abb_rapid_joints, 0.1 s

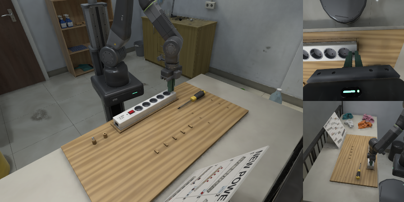R joints -39 29 111 0 40 -154, 382 175 73, 0 0 -100, -23 97 -1, 8. Torso joints 424. Base. Camera 1012 -306 556, -71 41 -58, 52 86 -3
MoveAbsJ [-39.0,29.2,110.8,-0.4,40.1,-153.7], vmax, fine, tool0;
g_MoveTo 7.6;
Set_torso [424.1];
Set_base [0.0,0.0,0.0];

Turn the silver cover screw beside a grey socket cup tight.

MoveAbsJ [-39.0,29.2,110.8,-0.4,40.1,-150.5], vmax, fine, tool0;
g_MoveTo 0.0;
Set_base [-0.1,0.1,0.0];
